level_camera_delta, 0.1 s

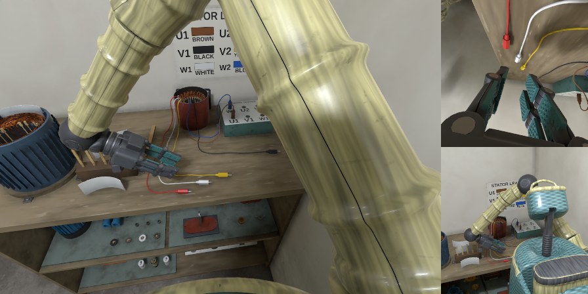R -143 447 402, 83 56 5, 2 -13 99, 32. Camera 549, 0 68 73, 100 0 0

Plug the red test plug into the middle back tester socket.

R488512483490489491500
